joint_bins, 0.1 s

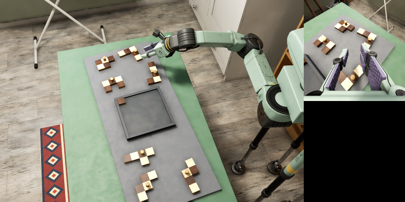R joints 92 88 -63 113 -116 83 50, 716 -356 133, 64 -34 -68, -53 -85 -7, 30. Torso joints 581. Base. Camera 736 594 1163, -2 -55 -83, -100 5 -1

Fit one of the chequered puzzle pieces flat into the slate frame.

125 127 122 120 115 123 130 64 128 128 128 128
